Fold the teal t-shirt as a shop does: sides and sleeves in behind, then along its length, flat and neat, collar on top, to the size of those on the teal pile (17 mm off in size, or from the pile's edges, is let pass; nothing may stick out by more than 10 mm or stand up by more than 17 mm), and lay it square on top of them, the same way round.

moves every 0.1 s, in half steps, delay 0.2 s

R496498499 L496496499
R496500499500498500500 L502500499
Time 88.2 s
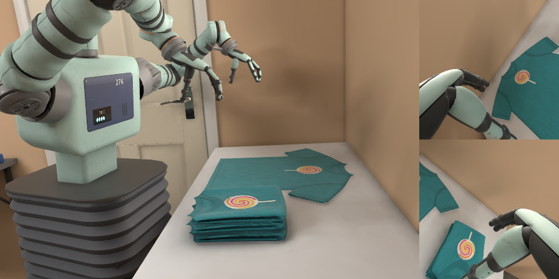C513 R493523462500600500591500459081t513490603i518589604m503590605e463466399 L530522559500600500409500541081t513510603i518411604m503411605e459513609

R496504501500494500500 L510506495501502498500
R497512503500486500500t500501500i500499500m500499500 L522518490499504496500t500499500i500501500m500501500
R496522505500478500500 L538530484500506494500
R494530505501474498500t500504501i500498501m500498500 L549538477500508492500t500496501i500502501m500502500
R494534506501468498500t500502501m500497500 L556544473499508489500t500498501m500503500
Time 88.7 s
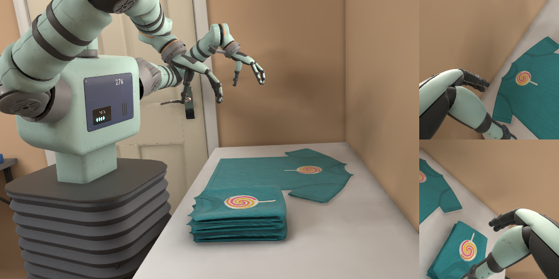C513 R493526463500600500595500469081t513491603i518588605m503589605e464468397 L535527557502600500410502543081t513509603i518412605m503411605e462514609

R493536508500466500500m500498500 L558548467500510487500m500502500
R491534508502466501500i500498500m500498500 L555546464500510487500i500502500m500502500
R491534508502466501500t500501500 L551542461500510487500t500499500
R492534506500464500500 L550540459500510487500
R492532506500464500500t500503501i500498501m500499500e504542478 L547538456498510487500t500499500i500501500m500502500e541508483
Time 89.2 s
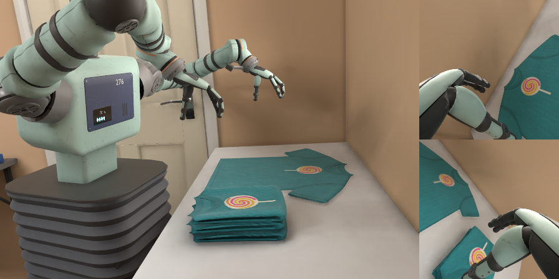C513 R492536466500600500600500500080t513493604i518585605m503586605e466477392 L551540548511599499415510551080t513507604i518415605m503414605e471515606

R493530508500466500500t500501500i500498500e504544478 L543536455497510489500t500499500i500502500m500501500e543510482
R491530508502466501500t500503501i500497501 L541534454499510489500t500496501i500503501e544508480
R491528508502466501500t500509502i500494501m500497501 L537530453500508487500t500499500i500502500m500501500e542522477
R492526506501466498500t500501500i500499500m500499500 L533526452499514489500t500497500i500502500
R492526506501468498500t500511501i500493501m500496500 L530522450501522496500t500490501i500507501m500504500
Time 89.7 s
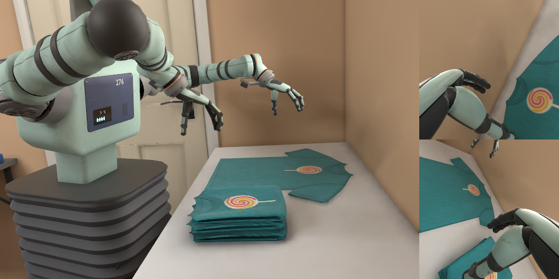C513 R490546468500600500594500533074t513497605i518582606m503585605e466488386 L564551536521598497421519558075t513504605i518417605m503415605e483517600

R491526508500470500500t500496499i500501499m500498500 L526522447504528501500t500499500i500501500m500501500
R491524508500470500500t500501500i500499500 L526520441504532501500t500490501i500507501m500504500
R492524506502468501500t500508500i500495500m500496500 L525520437506534502500t500502499i500500499
R492524506502468501500t500500499i500499500 L523518432505534504500t500495500i500503500m500503500
R489524507500470500500i500500499 L520516427505534504500t500487500i500508500m500506500
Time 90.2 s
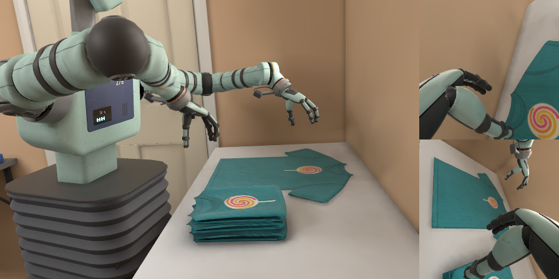C513 R489553470500600500580500560065t513502606i518578606m503581606e466495383 L573558520520598495440516578062t513496605i518424606m504419605e497526590

R489522507500470500500t500495499m500499500 L517516422505534504500t500498500i500502500m500502500
R489520507500470500500t500508500i500494500m500496500 L515516417507534504500t500492500i500506500m500505500
R490520505500470500500t500501500i500499500m500499500 L513514414507532504500t500506499i500497499m500501500
R490520505502470501500t500507500i500494500m500497499 L510512411506532502500m500502500
R489518507502470501500t500498499i500500499m500498500 L507510408506534502500t500504499i500498500m500502500
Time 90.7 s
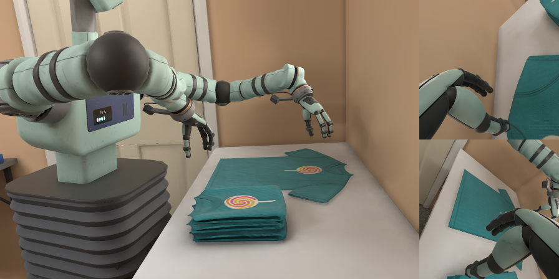C513 R487560472500600500559500581057t513505605i518574606m504576605e466500382 L578564498513599496467508594051t513490605i518429606m504425605e512534569

R489518507500468500500t500500499i500499500m500499500e505488510 L504508405505534504500
R489518507500470500500t500511499i500492500m500494500e507470517 L502506403505532504500m500501500
R490516505500472500500t500501500i500498500m500499500e507468519 L499504408506530502500t500498500i500502500
R490512505500474500500t500509500i500493500m500496500e507468519 L496502415506528502500t500492500i500505500m500502500
R491508503500480500500t500496500i500503500m500499500e506474516 L497500434504520501500t500498500i500500499m500501500
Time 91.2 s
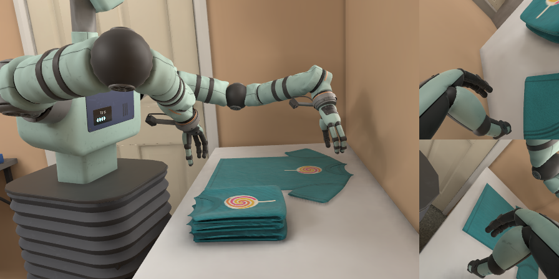C513 R485566474500600500533500594047t513511604i518568605m504572605e467496385 L579567472508600497499503600055t513494604i518427606m504426605e521533542

R495504503500488500500i500503500m500499500e504480514 L494498456502512501500t500501500i500500499m500502500
R496500501500494500500 L494496477502508501500i500499500
R496498501
hold
hold
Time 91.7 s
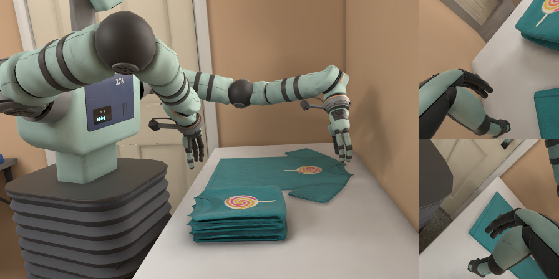C513 R484568475500600500522500597051t513508604i518571605m504571605e468491388 L579568462507600499511500599052t513493604i518428605m504428605e523530528

hold
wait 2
R494496500 L494494500
L494492500
hold
hold
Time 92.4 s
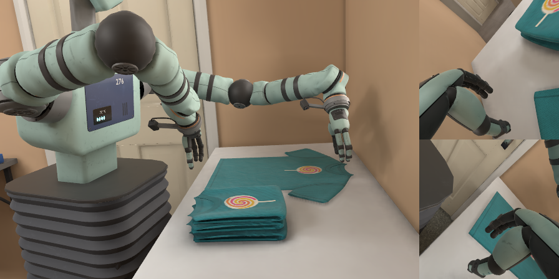C513 R484568475500600500523500597052t513507604i518571605m504571605e468491388 L579567462507600499511500599052t513493604i518429605m504428605e523530529

R496498499
hold
B498507498
B495520494
B492534489
B489545486
B488552484
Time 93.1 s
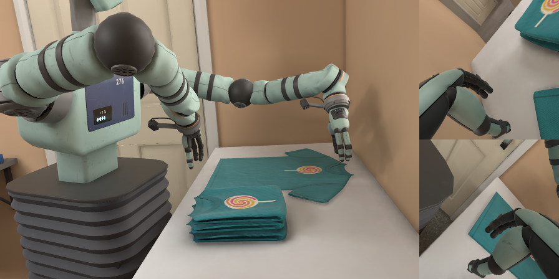C513 R484568478500600501524499597052t513507604i518571605m504571605e468491395 L579567464507600500512499599052t513493604i518429605m504428605e525530536

B487555484
B487553484
B489545486
B492534489
B495521493
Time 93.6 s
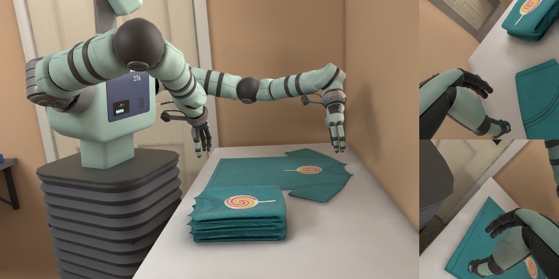C513 R490568505500600500530500595052t513507604i518571605m504571605e468491420 L584567485507600498518501598052t513493604i518429605m504428605e534530556

hold
hold
hold
hold
hold
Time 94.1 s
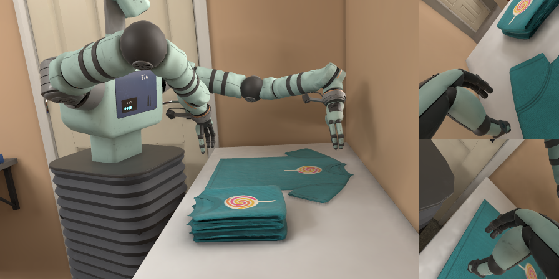C513 R492568510500600500531500595052t513507604i518571605m504571605e468491424 L585567488507600499519500598052t513493604i518429605m504428605e536530560

hold
hold
hold
hold
hold
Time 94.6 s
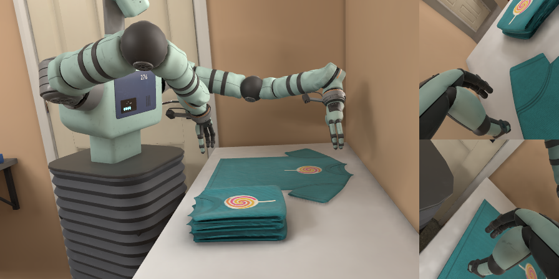C513 R492568511500600500531500595052t513507604i518571605m504571605e468491425 L585567489507600498519500598052t513493604i518429605m504428605e536530561

R499502502 L499500504
R501508504500502500500e505494510 L502506509500498500500
R505516506500504500500e511494520 L507516512500496500500
R507524504e511502518 L510526516499494498500
R507534504500504500500e514512521 L511534518499494498500
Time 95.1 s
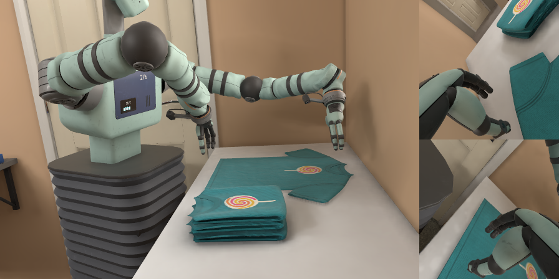C513 R492569511500600500532500595052t513507604i518571605m504571605e469490427 L586569490507600499519500598052t513493604i518429605m504428605e535531561

R507538504501506498500e514518517 L511534518501492498500
R505540504501506498500e512524514 L508540515501492498500
R503540503500506500500 L504540507499492498500
R499540502498504499500 L499540504
R498542499 L498540501501498498500
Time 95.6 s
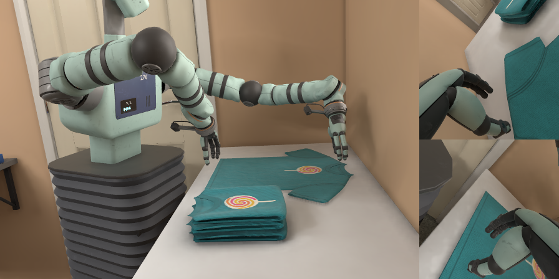C513 R495580512500600500537500593052t513507604i518571605m504571605e473496431 L590580494508600498512501599052t513493604i518429605m504428605e534536563

R496538499501502498500 L496538501
R496532499 L496532501
R496524499 L496522499
R498514499 L496512499
hold
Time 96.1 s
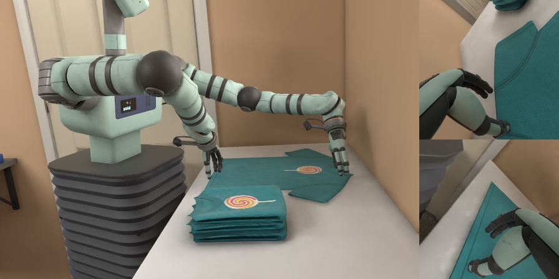C513 R495591512500600500539500592052t513507604i518571605m504571605e473507430 L590591494509600499510501599052t513493604i518429605m504428605e532539560

hold
R496498501
hold
hold
R498500499 L498498501
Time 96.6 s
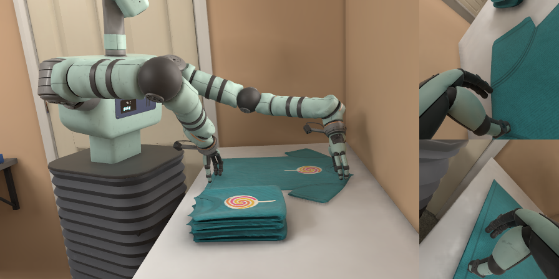C513 R495592512500600500539500592052t513507604i518571605m504571605e473508430 L590592494509600499510501599052t513493604i518429605m504428605e532540560

R498502499 L498500501
R496502499
R496502499 L496498499
R496502501
R496504501 L496498501
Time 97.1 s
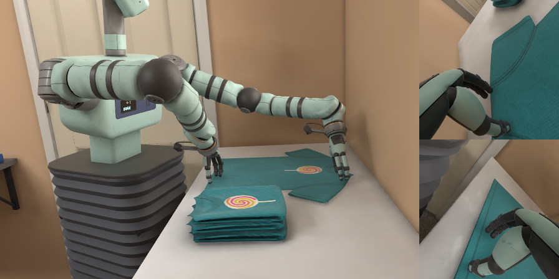C513 R495593512500600500539500592052t513507604i518571605m504571605e473509430 L590593494509600499510501599052t513493604i518429605m504428605e532540559

R498502499 L496498501
R498502499 L496500501
R498502499
R496502499 L496498499
R496504499 L496498499
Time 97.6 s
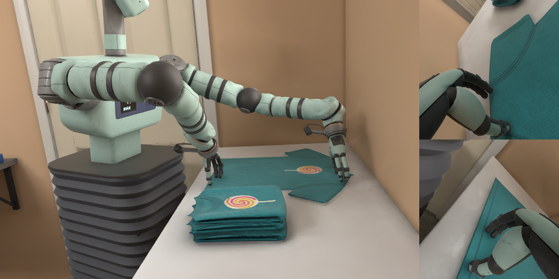C513 R495595512500600500539500592052t513507604i518571605m504571605e473510431 L590594494509600499510501599052t513493604i518429605m504428605e532540559

R498504499
R498504499m500501500 L496498501
L498500501
hold
L498498499
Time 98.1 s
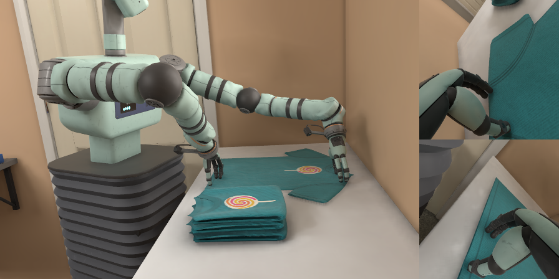C513 R495595512500600500539500592052t513507604i518571605m504571605e473511431 L590594494509600499510501599052t513493604i518429605m504428605e531540558

Rm500501501
hold
Ri500501500
Rm500502501
hold
R496502499 L498498501
L498500501
hold
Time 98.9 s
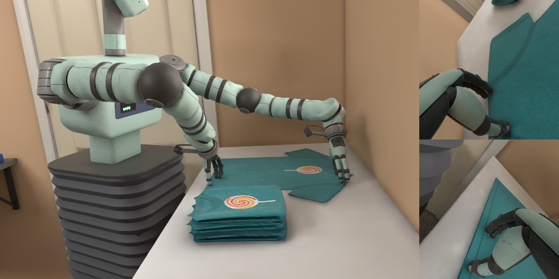C513 R495595512501600500538500592052t513507604i518572605m504571605e473511431 L590595494509600499510500599052t513493604i518429605m504428605e531540558

L496498501
R498504499m500502500 L496500501
Lt499500500
hold
R498502499t500502500i500498500m500499500 Lt500498500i500502500m500502500
Rt501511500i500493500m500497500 Lt500490500i500506500m500503500
Rt501521497i500486499m500493499 L498502501t501480498i500513499m500506499
Rt502529494i500482497m500490498 Lt502474495i500517498m500509498
Rt501521495i500485498m500490499 L496500501i500514498m500509499
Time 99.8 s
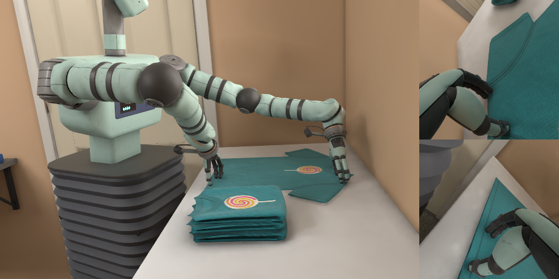C513 R495595512500600500539500592046t513511605i518569605m504570605e473511431 L590595494509600498510501599046t513489604i517431605m504430605e531540557

R496502499t501508499i500492499m500493500 Lt500491498m500507500
R496502499t500498502i500498501m500496501 Lt499501501i500502500m500505500
Rt499495503m500497501 L498500501t499505503
Rt499494502i500501501 Lt499505502i500499501m500502500
Rm500498501 Lt499505502i500498501m500501501
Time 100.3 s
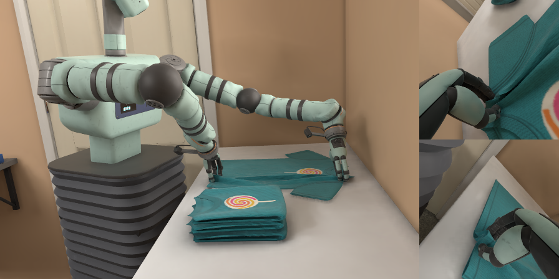C513 R495595512500600500539500592011t514532602i517553604m504558604e473511431 L590595494509600498510501599013t514469601i517446604m504441604e531540557

hold
Rt500494501i500503501m500502501 Lt500506501i500496501m500499501
Rt500490502i500508501m500506501 Lt500510501i500493501m500495500
Rt500487502i500511501m500509501 Lt500512501i500491501m500493500
Rt500488501i500511501m500509501 Lt500511501i501491501
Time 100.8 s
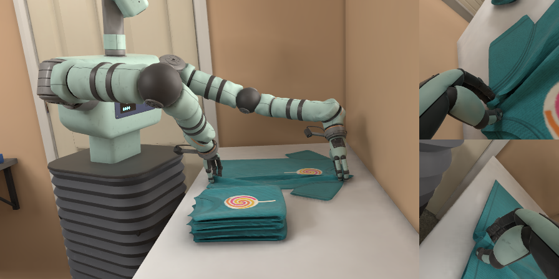C513 R495595512501600500539500592018t513525603i517554604m504557604e473511431 L590595494509600498510501599021t513476603i517444604m504441605e531540557

Rt500489501i501509501m500507501 L496502501t500509501i501492501
Rt500490500i501507500m500505500 Lt500508501i501494501
Rm500504500 Li500495500
R499502498t500499500i500499500m500499500 L498502501t500500501i500501500m500502500
Rt501512499i500493500m500497500 Lt501491499i500505500
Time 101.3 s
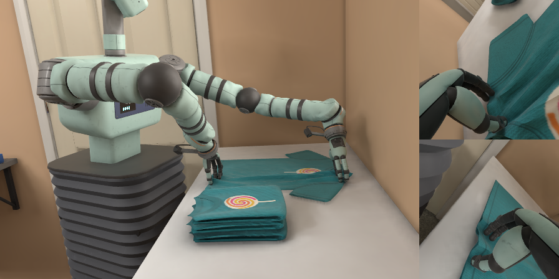C513 R495595512501600500539500592041t513513604i518566605m503566605e473511431 L590595494509600498510501599040t512487605i518435605m504436605e531540557

R498504499t502525495i499485498m500492499 Lt501479496i500512498m500505499
Rt503534489i499480495m500490497 Lt503469491i499518496m500508498
R498502499t503527490i499482495m500490498 L496500501t503471489i499518494m500510497
Rt501513495i500490497m500493499 L496498501t501485494i499511497m500508498
R496500499t500501501i500496500m500498501 L496498501t500498500i500504500m500503500
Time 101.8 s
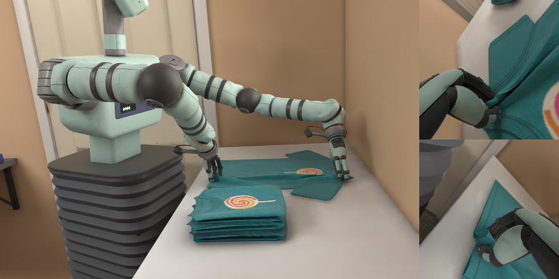C513 R495596512500600500539500592002t514539598i517551603m503555602e473511431 L590595494509600499510500599005t515463600i517449603m504444603e531540557

Rt499498502i500498500 L496498501t499502502i500502501m500500501
R498502499t499496503i500499501m500500501 Lt499503502i500501501m500500501
Rt499495503i500500501m500500501 Lt499504502i500500501
Rt500495502i500501501 L498502501t499504502m500501501
Rt500496502 Lt499504502i501498501
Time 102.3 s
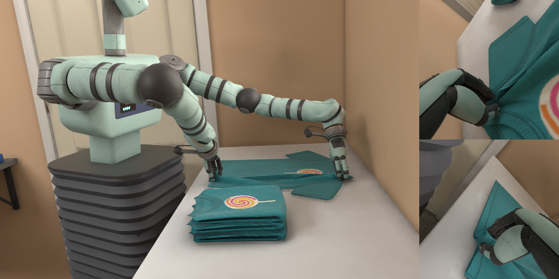C513 R495595512500600500539500592005t513535602i517550604m503553604e473511431 L590595494509600498510501599007t514467602i517449604m504446604e531540557

Rt500496501i500502501 Lm500500501
Rt500495501i500503501m500502501 Lt500504501i501497501m500499500
Rt500491501i501505501m500503501 Lt499507501i500495501m500498500
Rt500489502i501507501m500504501 L496502501t499510501i500494501m500497500
R496502499t500490502i500507501m500504501 Lt500509501i500493501
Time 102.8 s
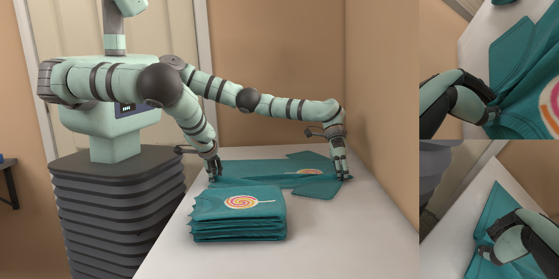C513 R495595512501600500539500592009t513530603i517551604m503554604e473511431 L590595494509600498510501599011t513470603i518449604m504445605e531540557

Rt499491502i500507502m500504502 L498502501t500508501i500494501
R498504499t500496501i500502501m500500501 Lt500504501i500497501m500501500
Rt500505499i500498500m500499500 Lt500497500i500501500
Rt501513497i500493498m500496499 Lt501489497i500506498m500503499
R499502498t502517495i500491497m500495498 L498502501t502482494i500510497m500505498
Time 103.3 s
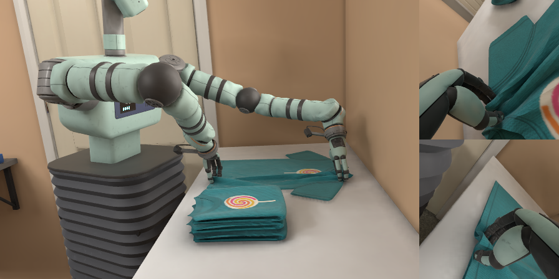C513 R495595512501600500539500592020t513524604i518555605m503556605e473511431 L590595494509600498510501599020t512477604i517444605m504444605e531540557

Rt502515495i500491497m500495498 Lt502481493i500511496m500506498
R498502499t502519491i499487495m500493497 L496498501t503479490i499513495m500507497
Rt502515493i499489496m500495499 L496498501t502481491i499513495m500506498
R496502499t502514494 Lm500506498
Rt502512495i500491497 L496500499t502484493i500513496
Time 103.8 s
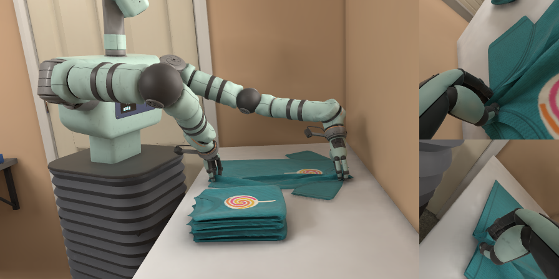C513 R495596512500600500539500592001t513536601i517549603m503550603e473511431 L590595494509600499510501599002t514464601i517451603m504449603e531540557

Rt501508498i500493499m501498500 Lt502487495i500511497m500504499
Rt501504499i500496499m500499500 Lt501492497i500507498m500502500
R498504499t500501500i500497500m500499501 L496502501t500495499i500505499
Rt500502499
Rt501506498i500495499m500498500
R498502499t501510496i500493498m500497499 Lt501490496i500507497m500503499
Rt503519490i500487494m501494497 Lt502481491i500513495m500506498
R496504499t503523488i499484493m501492497 Lt503476487i500517492m501508496
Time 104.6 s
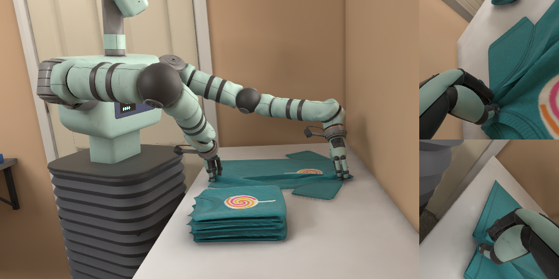C513 R495595512501600500539500592001t513535602i517548604m503549604e473511431 L590595494509600498510501599002t513465603i517452604m503450604e531540557

hold
Rt503523488i500484493m500492497
Lm500507497
Rt504524487i503483492 Lt504476487
R498502499m500491496
Ri500482492 Li503518492
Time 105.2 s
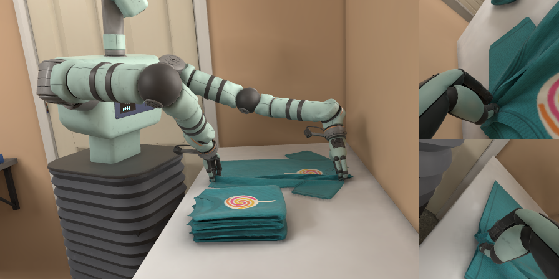C513 R495595512501600500539500592000t513536602i517548604m504549604e473511431 L590595494509600498510501599000t512465602i514452604m504452603e531540557

Rt505524487
hold
hold
Lm500507497
hold
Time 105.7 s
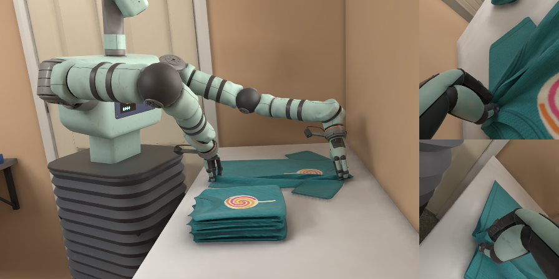C513 R495595512501600500539500592000t514536602i519548604m503549604e473511431 L590595494509600498510501599000t513465602i515452604m503453603e531540557

hold
Lt504475487
hold
L498500501m501507497
R496498499 L498496501
R496490499 L496490501500498500500t504475486i502519492
R498480499500502500500 L496480501
R498472501m501490496 L496470501
R496466501500502500500t503525487 L494462498499498498500m500508497
R496464501499504502500 L494460498i502519491
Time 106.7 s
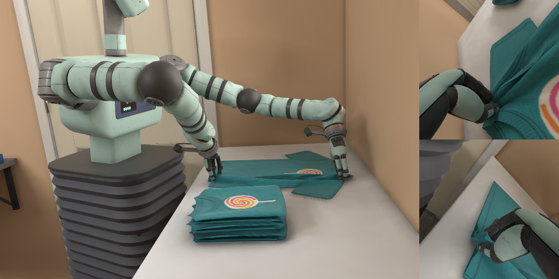C513 R496593512500600500539500592000t514536602i519548604m503549604e473508430 L590593494509600499509500600000t513464603i515452605m504453604e532540560

R496464499499504502500t503525486 L496462501499496498500t504474486
R497464497500506500500i497482491 L496464499499496498500i502520491m500508496
R497464497500508500500t503525486 L497464497499496498500
R495466494500508500500 L495464494499496496500
R496466493500506500500 L495464494500494494500m501508496
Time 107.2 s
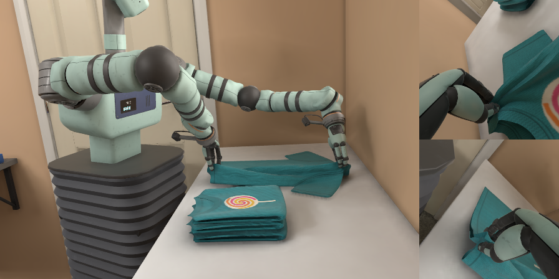C513 R495583512500600500544500590000t514536603i520548605m503549605e472501429 L590583494511599498506501600000t513465603i515452605m503453604e533538565

R496466493500506500500 L494466492497494495500t504473485
R494470492500506500500 L494470492497496495500
R496476493500506500500 L495474494
R497482495 L495482496499498498500
R497490497500502500500 L497488497
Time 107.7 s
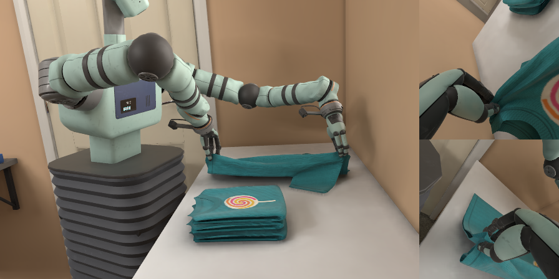C513 R495575510500600500549501587000t515536603i521548605m503549605e470495426 L590575492516599497502503600000t513465603i515452605m504453604e534536568

hold
hold
hold
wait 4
R497492497500502500500 L497490497
R495484494502504499500 L495482494501498498500
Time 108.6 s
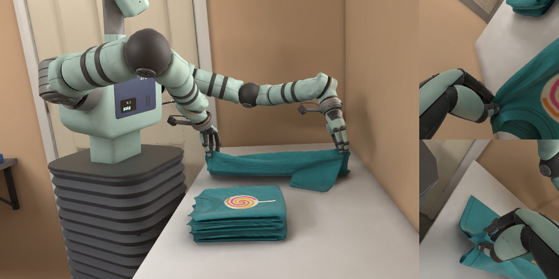C513 R495574509499600500551501586000t515536603i521548605m503549605e470495426 L590574492517599497501503600000t513465603i515452605m504453604e534536568

R495472490502506499500 L495472490499498496500
R494462486502508501500 L494462486499498496500
R493454483502508499500 L493452481499496496500
R491450481504510499500m501489495 L492448479497496495500
R492448477504512499500 L492446477497498495500
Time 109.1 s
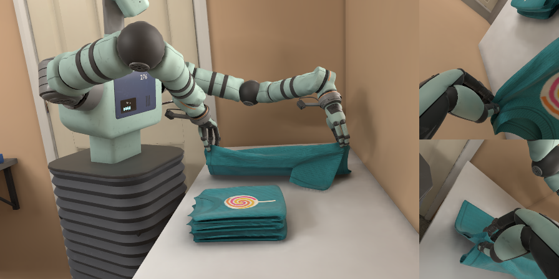C513 R494566506500600502556499583000t514536603i521548605m503549605e466490422 L589566489520598497499503600000t513465603i515452605m504453604e535533568

R493450475502512501500 L492448477498498493500
R493452475502510501500t502526486 L490448476498496493500
R490450476504510499500 L490450476497496495500
R491450474504512499500 L491450474497498495500
R491452474502512501500i496482491 L492450472500498494500
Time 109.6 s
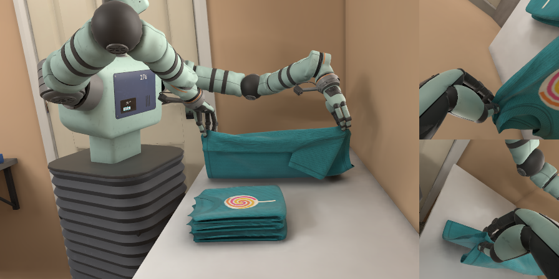C513 R493552500501600505564495576000t514536603i521548605m503549605e456481415 L588552482525597495496506600000t513465603i515452605m504453604e537528565

R493452475502510501500 L492450472500496494500
R494452473504510499500i497481491 L492452472497496495500
R492454470504512499500 L492452472
R490454470504512501500 L492452470499498498500
R492454470504510501500 L491452468499498496500
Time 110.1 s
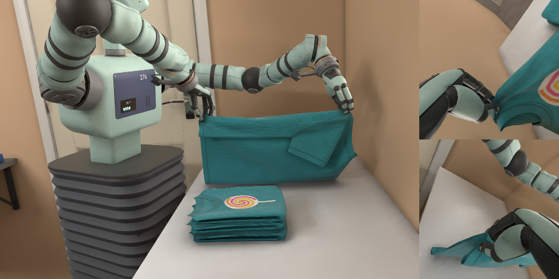C513 R492540492502600508572493569000t512536603i516548605m503549605e444473409 L586540475529596495494507600000t513465603i515452605m504453604e538521559

R493456469502510501500 L490454470499498496500
R491456468502510501500 L491454468497498497500
R491456468504512501500 L491454468497498497500
R491456466504512501500 L491454468499496498500
R491456466504510501500 L491456466499496498500
